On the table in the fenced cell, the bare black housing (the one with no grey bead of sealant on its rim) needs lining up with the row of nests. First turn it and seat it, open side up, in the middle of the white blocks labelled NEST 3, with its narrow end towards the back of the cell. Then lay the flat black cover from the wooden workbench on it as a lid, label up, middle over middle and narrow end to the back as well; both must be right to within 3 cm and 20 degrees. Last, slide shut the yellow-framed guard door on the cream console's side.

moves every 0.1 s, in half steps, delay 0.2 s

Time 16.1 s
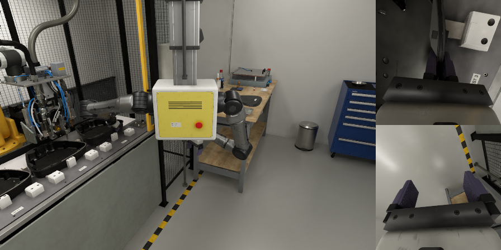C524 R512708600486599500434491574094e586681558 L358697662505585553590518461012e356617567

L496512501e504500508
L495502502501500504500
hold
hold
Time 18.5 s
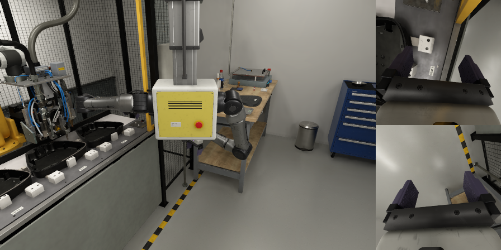C524 R511708600486599500434491574094e586681558 L399660658508585551592514463094e353606565

L601448492499500496500
L601448492498500495500
L599448492
L599450492497498497500
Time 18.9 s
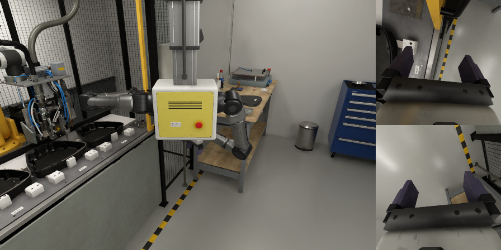C524 R511708600486599500434491574094e586681558 L420648656510586551592511463094e358606575

L599448492e539488568
L599450492498500495500
L599448492
L601448492499500497500
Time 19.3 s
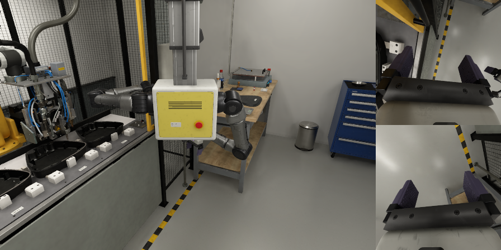C524 R511708600486599500434491574094e586681558 L441637654512586550593508464094e366604589

L601448492499498497500
L599448492498498495500
L599448492e576470566
L599448492499500497500
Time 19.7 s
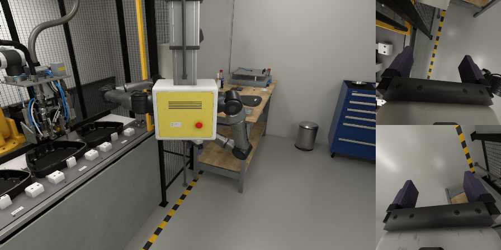C524 R511708600486599500434491574094e586681558 L465625652514586549593505465094e380601604

L599448492499500496500
L599450492498498495500
L599448492
L599448492499500497500
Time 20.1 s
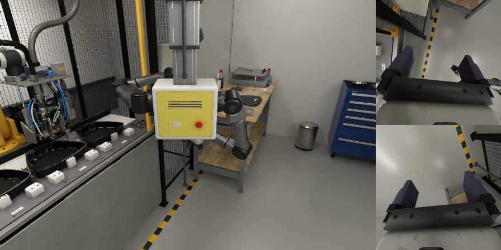C524 R511708600486599500434491574094e586680558 L483615650515587548594503465094e398595617

L595452492499500496500
L576460491
L555470495499500497500
L529484498
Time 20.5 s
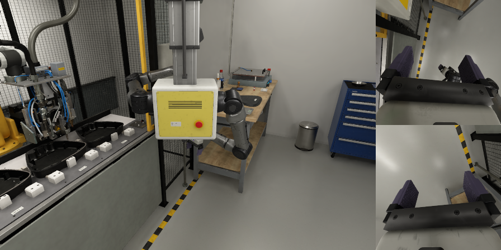C524 R512708600486599500434491574094e586680558 L503605648517587547594501466094e416588624

hold
hold
hold
hold
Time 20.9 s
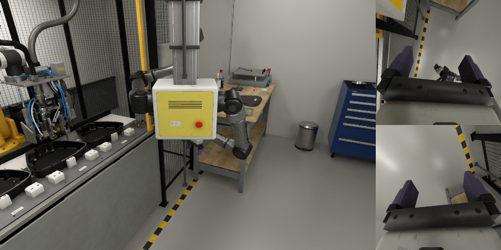C524 R511708600486599500434491574094e586680558 L506603648517587547594500466094e420587625

R500498506504500501500
R498496516509502503500
R499494527516502504500
R499490538521502506500
R497484548527502508500
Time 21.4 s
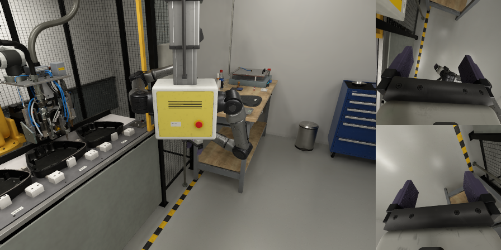C524 R511708602484599504434486574094e586680558 L506603648517587547594500466094e420587625

R498476559535500509500e513496516
R496468569543500510500e519494518 Le499494497
R497456578549498512500e520490516
R498444582553496511500e520486514
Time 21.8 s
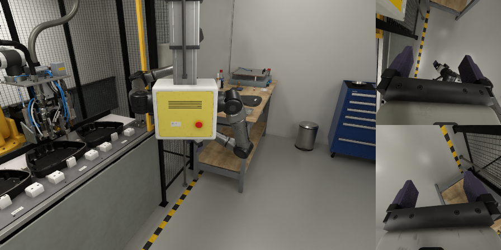C524 R511704613479594526436467569094e589679561 L506604648517587547594500466094e420587625

R499430585560492509500e522486515
R498416582567490510500e524484515
R496400575571486509500e527482514
R494386564576480507500e528480517
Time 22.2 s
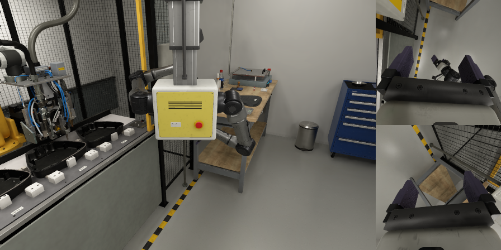C524 R510688633469570565438434542094e594676564 L506603648517587547594500466094e420586624

R490376550580476504500e529480515
R486366531583472501500e528478517
R481362510584468497500e528476517
R477366487584466490500e528474517
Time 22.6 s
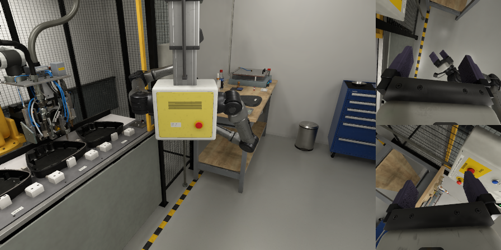C524 R508666643457530585437422495094e600671568 L506603648517587547594500466094e420586624

R474376465587462485500e529474515
R471390445587460479500e531472514
R469410427587458472500e529472513
R470432414585458467500e529472513
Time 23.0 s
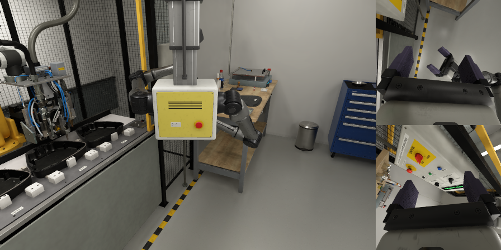C524 R503636637432479570442456431094e606665572 L506603648517587547594500466094e420586624

R474460407580458461500e528472510
R479486407578458456500e528472510
R486510412575460453500e526472510
R493536421571464447500e525470507
